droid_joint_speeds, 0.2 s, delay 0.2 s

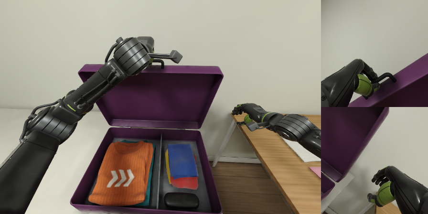R joints 33 76 -32 112 42 -39 41, 555 -373 306, 47 3 -88, 88 8 47, 34, tips 15 22 125, 21 71 125, 4 71 125, -12 72 122, -27 73 109. L joints 85 17 -53 101 14 -87 53, 614 40 562, 71 -2 -70, -70 3 -71, 0, tips 15 -33 124, 21 -48 124, 4 -49 123, -13 -50 121, -28 -50 109. Torso joints 473. Base. Head 0 36. Camera 115 -1 696, 81 0 -59, 0 -100 0

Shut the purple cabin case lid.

[0.00, 0.00, 0.00, 0.00, 0.00, 0.00, 0.00, 0.64, 0.000, 0.000, 0.000, 0.000, 0.000, 0.000, 0.000, 0.000, 0.000, 0.000, 0.000, 0.000, 0.000, 0.000, 0.000, -0.05, 0.04, 0.01, 0.27, -0.01, -0.21, 0.05, 1.00, 0.000, 0.000, 0.000, 0.000, 0.000, 0.000, 0.000, 0.000, 0.000, 0.000, 0.000, 0.000, 0.000, 0.000, 0.000, 0.000, 0.000, 0.000, 0.00, 0.00, 0.00]
